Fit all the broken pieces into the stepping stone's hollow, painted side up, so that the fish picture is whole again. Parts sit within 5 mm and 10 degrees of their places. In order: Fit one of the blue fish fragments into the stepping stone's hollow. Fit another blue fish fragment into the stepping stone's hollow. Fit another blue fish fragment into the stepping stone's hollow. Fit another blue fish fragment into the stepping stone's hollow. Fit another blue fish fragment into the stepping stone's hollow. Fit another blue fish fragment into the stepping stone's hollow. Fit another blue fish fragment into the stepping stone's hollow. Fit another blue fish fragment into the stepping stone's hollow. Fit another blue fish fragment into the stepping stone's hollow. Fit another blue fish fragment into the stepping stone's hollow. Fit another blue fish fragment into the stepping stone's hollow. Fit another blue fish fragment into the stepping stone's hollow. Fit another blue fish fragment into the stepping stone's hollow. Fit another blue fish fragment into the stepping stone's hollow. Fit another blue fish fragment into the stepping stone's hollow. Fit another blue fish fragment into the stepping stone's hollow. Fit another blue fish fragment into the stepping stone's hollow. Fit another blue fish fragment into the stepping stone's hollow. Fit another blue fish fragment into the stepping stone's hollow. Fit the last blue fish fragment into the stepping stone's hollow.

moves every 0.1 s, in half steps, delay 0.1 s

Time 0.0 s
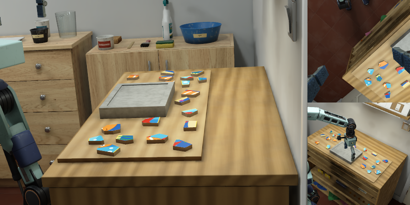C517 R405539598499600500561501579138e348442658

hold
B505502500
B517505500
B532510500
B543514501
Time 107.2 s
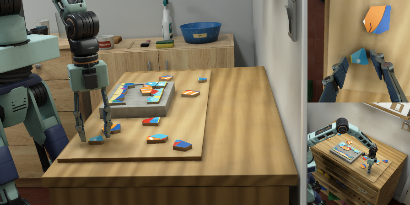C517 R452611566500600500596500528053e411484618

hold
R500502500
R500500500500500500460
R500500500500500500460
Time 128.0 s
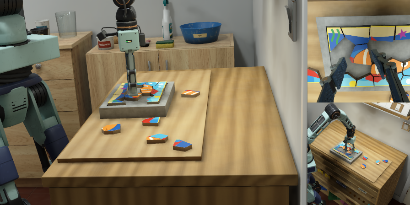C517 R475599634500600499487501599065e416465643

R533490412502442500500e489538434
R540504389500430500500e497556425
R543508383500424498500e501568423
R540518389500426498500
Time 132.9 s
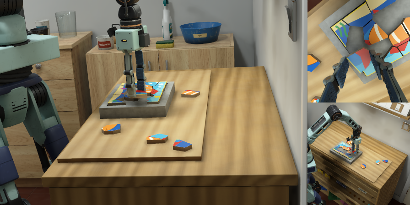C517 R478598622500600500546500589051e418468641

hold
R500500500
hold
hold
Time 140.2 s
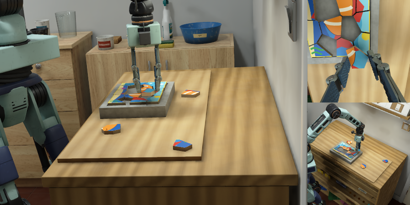C517 R487595621500600499600500503043e426471648

R493516566502548500500
R497512534500524502500
R498506512500510500500
R499502504
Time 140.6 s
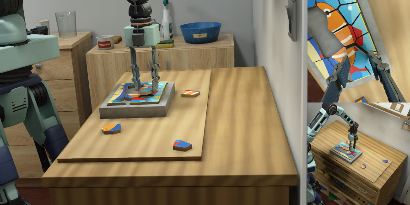C517 R486599634500600499596500472043e428468658

R500498500502500500500
hold
hold
R500506500
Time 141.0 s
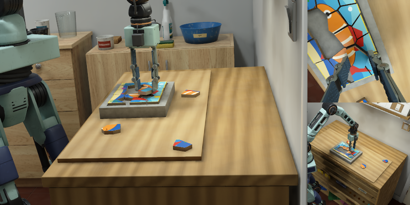C517 R486599634500600500596500472043e428468658

R500510500
R502514500
R500516500
R500512500
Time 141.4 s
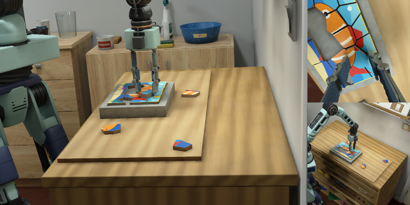C517 R486601634500600500596500472043e429469657

R500508500
R500504500
hold
hold
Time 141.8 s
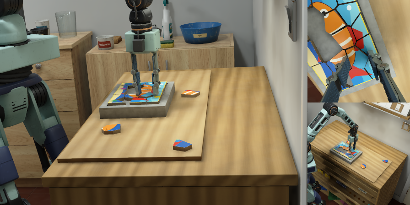C517 R486603634500600500596500472043e430470657

R500500500500500500510
R500500500500500500508
hold
hold
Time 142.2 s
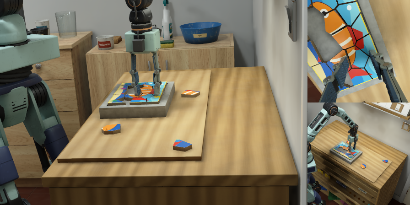C517 R486603634500600500596500472051e430470657

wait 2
R500486500
R500472500
R500466500
R500468500
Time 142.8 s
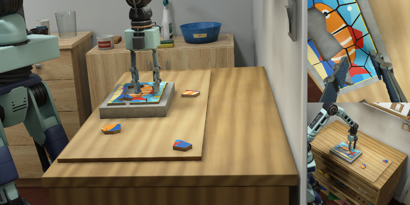C517 R486600634500600500596500472051e429469658

R500480500
hold
hold
hold
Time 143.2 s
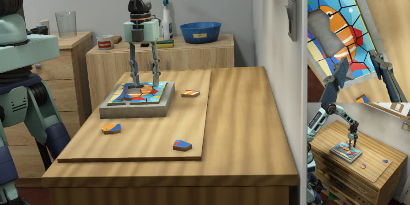C517 R486595634500600500596500472051e427466659

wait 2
B501497500
B505491500
B509485500
R501502496500500500500 B512479500
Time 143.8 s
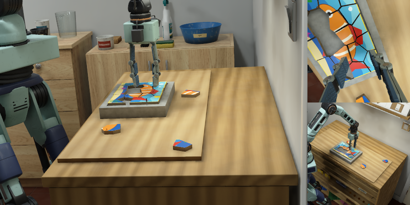C517 R486595632500600500596500472051e426466657

B515475500
B517471499
B519468499
B520466500
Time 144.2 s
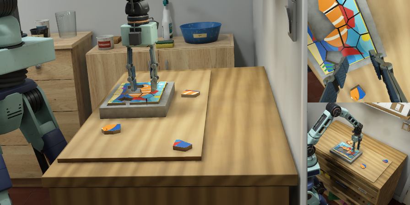C517 R484595620500600500596500472051e425466645

B521465500
B521466499
B520467499
B518469500
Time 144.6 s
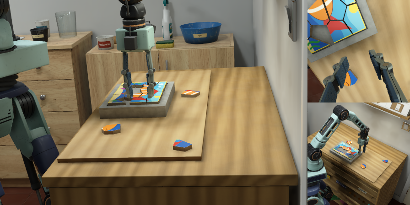C517 R482595602500600500596500472051e423466627

B516473500
B514477500
B511482500
B507488500
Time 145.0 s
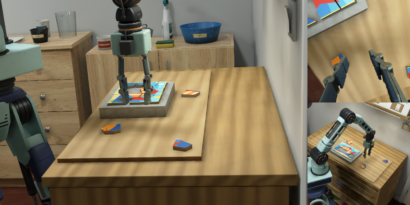C517 R480595587500600500596500471051e421466612

B504494500
hold
hold
hold
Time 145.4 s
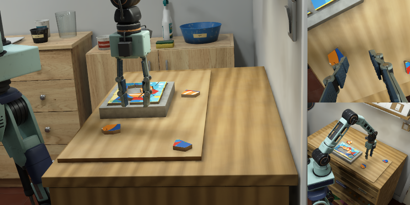C517 R479595583500600500596500471051e420466608

hold
hold
R505500493500500500508
R514498484
R532500462500496500500
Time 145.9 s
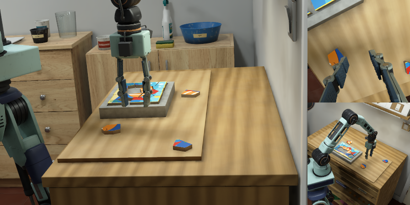C517 R480595583500600500596500472051e421467608

R549500440500494500500
R559502426500494500500
R564502420500494500500
R566504417500494498500
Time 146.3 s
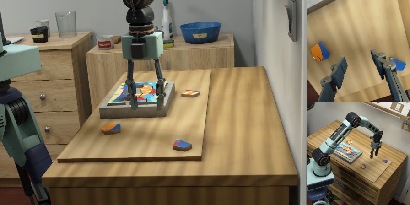C517 R489595571499600500597501475059e426475602

R566508417500494498500
R564518422498494498500
R556526433
R539522455498498498500
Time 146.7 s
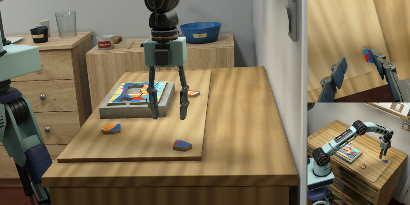C517 R503597553499600501598501479059e434494592

R519514477498498498500
R509504491
hold
hold
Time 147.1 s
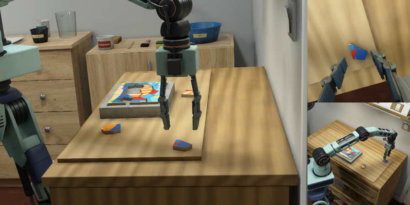C517 R509601547499600500598501481059e437506589

R500500500
R500502500
R500514498
R500528498
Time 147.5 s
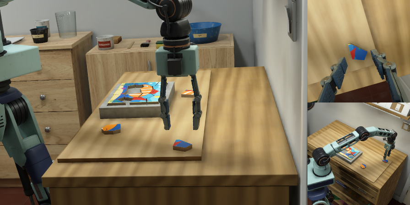C517 R509601546500600500598500480059e437505589

R500538498
R502538500
R502532500
R500522500
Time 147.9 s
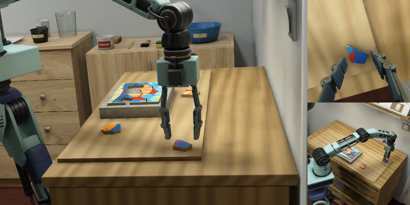C517 R509608546500600500598500480059e438510588

R498514500
R500508500
hold
hold
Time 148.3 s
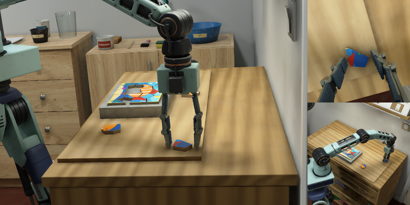C517 R509611546500600500598500480059e438512588

R500498500500500500460
R500500500500500500460
R500500500500500500460
R500500500500500500460
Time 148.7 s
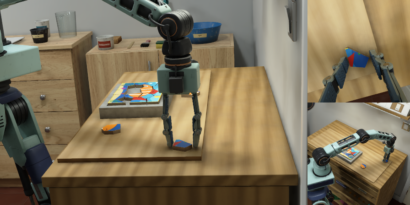C517 R509611546500600500598500480046e438512588

R500500500500500500490
R500500500500500500490
R500500500500500500490
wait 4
R500490500
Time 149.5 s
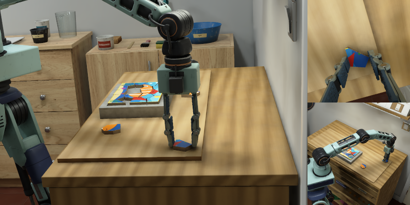C517 R509611546500600500598500480045e438512588

R500474502500498500500
R494446511500488500500
R488426525500472500500
R477432545500450500500
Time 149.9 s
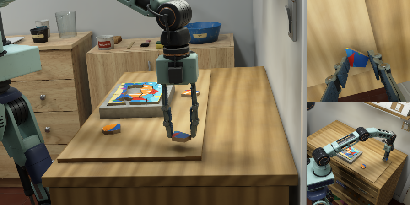C517 R508603548500600500599500487045e437507589

R467454564500430502500
R461478575500418502500
R460492579502414502500
R460498579502412502500e465448505
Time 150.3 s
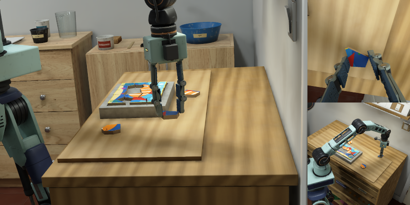C517 R501595562500600499591500541045e431487594

R461498577502412500500
R458498579502414500500
R458500579502414502500
R460500581502412502500
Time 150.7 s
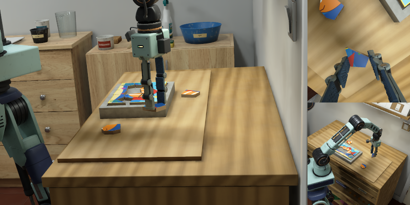C517 R492595580500600500546500589045e423476596

R460500579502414500500
R460498579502414500500
R460498579500412500500
R461500577500412500500
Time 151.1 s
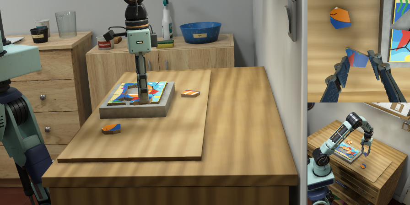C517 R483595597500600500481500598045e418469598

R460504579502414500500
R458508579502412500500
R459512577500414500500
R463514574500420500500
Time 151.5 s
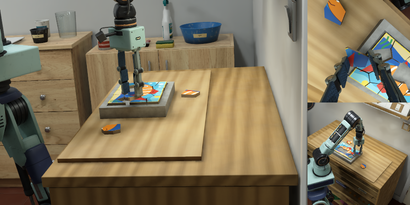C517 R475596614500600500424501565045e414465600

R466514566502430502500
R478510543502452502500
R489504521502476500500
R497500510502490500500
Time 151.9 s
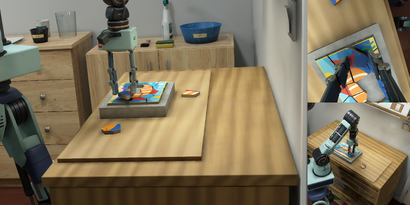C517 R469599626500600500403500525045e415465602

R498500502
hold
hold
R500506498
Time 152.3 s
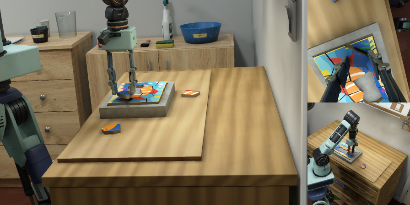C517 R468599627499600500402499522045e415465601

R501510496
R501514496
R500516498
R500514500
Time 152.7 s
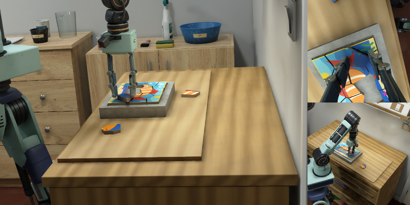C517 R468601626499600500403499522045e416466601

R500510502
hold
hold
hold
R500500498500500500510
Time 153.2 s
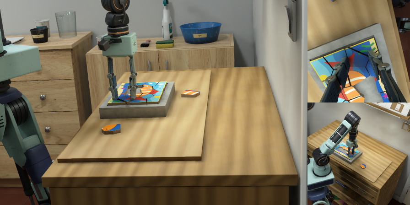C517 R468603626500600500403499522045e417467601

R500500498500500500508
R500500500
hold
hold
hold
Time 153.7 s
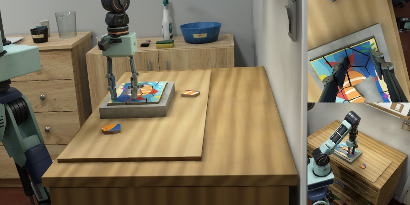C517 R469603626500600500403499522053e417467601

R500488500e493496495
R500476498500500500514e485490494
R497468490e477484495
R495466477500496500500e469482490
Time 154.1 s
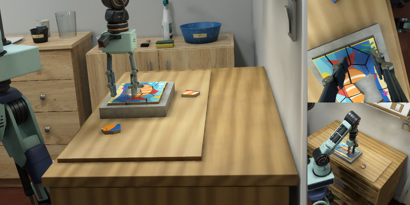C517 R468600626500600500403500522057e416466601

R489476446500488500500e464488471
R484492413500482500500
R481502390500478498500
R478508382500476498500
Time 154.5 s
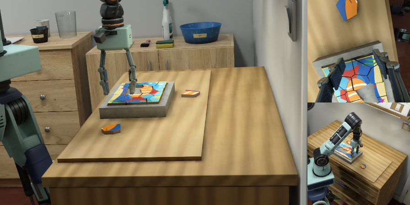C517 R466596612500600500401500512067e408463595

R478520388500478500500
R480528400498480500500
R487524434498486500500
R493516465498492500500
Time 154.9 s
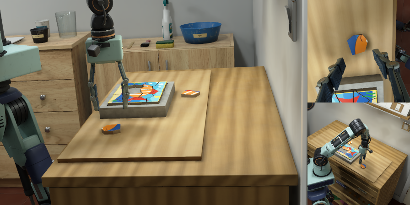C517 R461600589500600500400500496067e401467582

R498508488
R500502498
hold
hold
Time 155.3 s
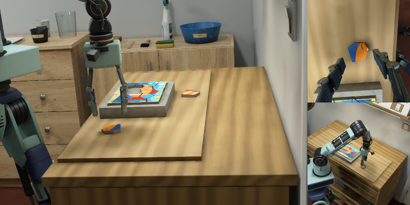C517 R460601586500600500400500494067e400469580

R498514500
R498528500
R498536500
R498536500500502500500
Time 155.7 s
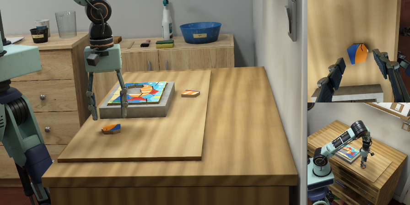C517 R460605586500600500400500494067e402470579

R500530500
R500522500
R500514500
R500508500
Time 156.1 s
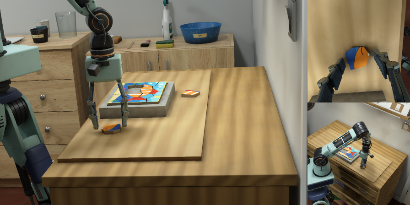C517 R460612586500600500400500495067e405474578

hold
hold
R500498500500500500460
R500500500500500500460
R500500500500500500460
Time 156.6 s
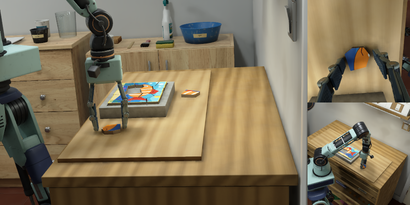C517 R460612586500600500400500495067e406474578

R500500500500500500460
R500500500500500500490
R500500500500500500490
R500500500500500500490
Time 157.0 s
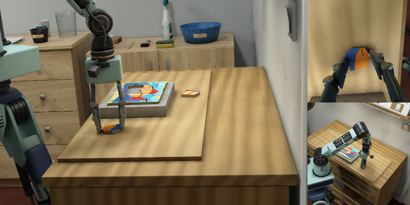C517 R460612586500600500400500495052e406474578

hold
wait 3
R500488500
R500472502500502500500
R503448510500512500500
